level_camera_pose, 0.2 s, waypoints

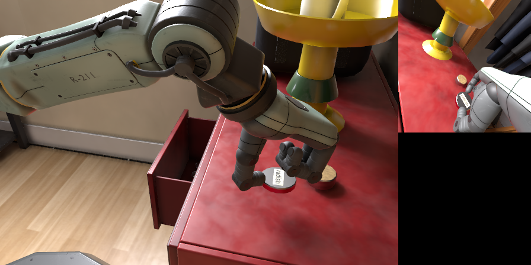R 107 321 350, 0 100 0, 95 0 32, 26, tips 22 25 129, 22 87 131, 8 54 76, -14 51 67. Camera 870, -1 56 83, 100 1 0
R527580338500600500595500532026t500500500i500500500m500500500r500500500

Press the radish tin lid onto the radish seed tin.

R542580345501600500595499532011t500507497i501491497m500500501
